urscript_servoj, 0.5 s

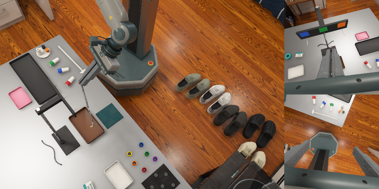R joints 108 29 -76 121 -64 101 -83, 436 -91 546, 0 0 -100, 0 -100 0, 128. L joints 115 -17 123 101 112 73 -109, 743 355 424, 60 -26 -75, -35 -93 4, 4. Torso joints 886. Camera 1015 757 1258, -40 -21 -89, -61 79 9
servoj([1.8878, 0.5050, -1.3243, 2.1118, -1.1214, 1.7570, -1.4572]) # right
rq_move(0) # right
servoj([2.0112, -0.2889, 2.1441, 1.7550, 1.9488, 1.2710, -1.8988]) # left
rq_move(248) # left
set_torso([0.886])

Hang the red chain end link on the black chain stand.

servoj([1.8873, 0.5051, -1.3246, 2.1136, -1.1224, 1.7559, -1.4557]) # right
servoj([2.0019, -0.3837, 2.0969, 1.6760, 1.8154, 1.1253, -1.5796]) # left
rq_move(254) # left
